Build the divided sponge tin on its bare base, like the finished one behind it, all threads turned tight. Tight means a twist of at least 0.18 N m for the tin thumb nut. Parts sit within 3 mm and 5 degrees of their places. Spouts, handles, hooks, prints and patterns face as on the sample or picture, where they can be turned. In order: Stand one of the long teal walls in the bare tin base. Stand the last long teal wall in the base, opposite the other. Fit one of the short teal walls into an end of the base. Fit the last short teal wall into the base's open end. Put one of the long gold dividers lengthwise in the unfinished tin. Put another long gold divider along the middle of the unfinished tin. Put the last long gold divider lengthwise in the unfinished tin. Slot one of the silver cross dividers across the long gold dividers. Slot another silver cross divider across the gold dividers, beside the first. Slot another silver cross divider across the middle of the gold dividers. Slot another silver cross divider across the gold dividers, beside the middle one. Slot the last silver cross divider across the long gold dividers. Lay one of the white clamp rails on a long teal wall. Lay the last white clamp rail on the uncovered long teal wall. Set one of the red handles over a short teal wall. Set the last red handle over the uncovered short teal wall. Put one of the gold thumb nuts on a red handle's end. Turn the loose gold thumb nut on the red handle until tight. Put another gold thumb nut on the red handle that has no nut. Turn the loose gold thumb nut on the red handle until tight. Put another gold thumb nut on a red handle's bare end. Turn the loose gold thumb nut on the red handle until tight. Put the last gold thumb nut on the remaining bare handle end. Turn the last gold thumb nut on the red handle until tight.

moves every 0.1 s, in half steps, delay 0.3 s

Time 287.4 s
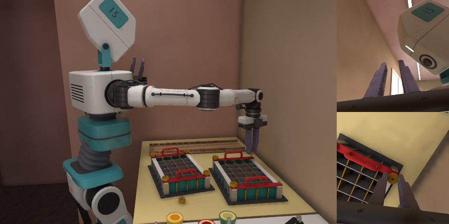C512 R594615528500600500592500540025e536542481 L466506562527426439404486474030e399612614

R500512500
R500510500
R500510500
R500510500
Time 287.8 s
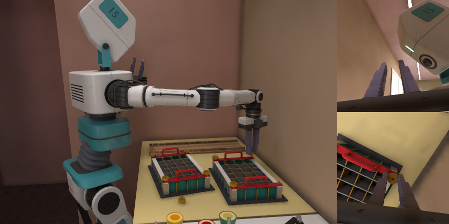C512 R595617529500600500592500540025e536543481 L466506562527425439404486474030e399612614

R500506500
hold
hold
R500502502502546500500
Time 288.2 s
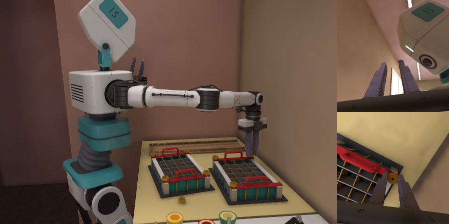C512 R594619528500600500592500540025e536543482 L466506562527425439404486474030e399612614

R500502502502590500500
R500502502500606500500
R500502502500606500500e502494502
R500502502502606500500
R502502502500606500500
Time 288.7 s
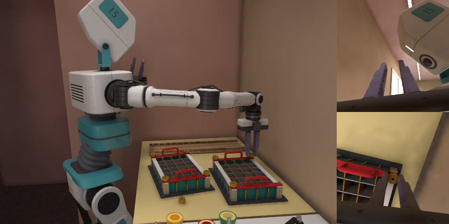C512 R594619528500600500599500488025e536543482 L466506562527426439404486474030e399612614

R502502502500606500500
R502502502502606500500
R502502500500608500500
R502502500500608500500
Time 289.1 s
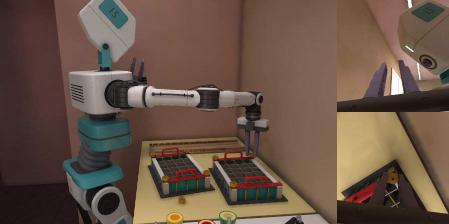C512 R594619528500600500568500427025e536543482 L466506562527426439404486474030e399613614

R502502502500606498500
R502502502500606498500
R502502500500608500500
R502502500500608500500
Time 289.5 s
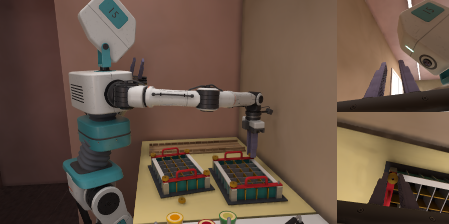C512 R594619528500600500494500400025e536543482 L466506562527426439404486474030e399613614

R502502500500606500500e498492500
R502502500500606500500 Le498498498
R500502500500606500500
R500500500500608500500
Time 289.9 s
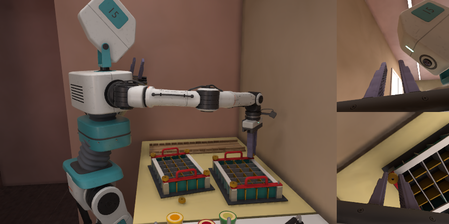C512 R594619528500600500418500443025e536542482 L466506562527426439404486474030e399612614

R500500500500608500500
R500502500500598500510
R500502500500558500500
R500500500500510500500
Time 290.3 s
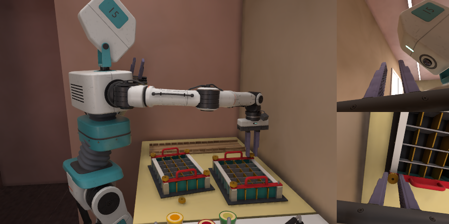C512 R594619528500600500401500510025e536542482 L466506562527425439404486474030e399612614

R500500500500456500500
R500500500500416500500
R500500500500398500500
R500500500500396500500
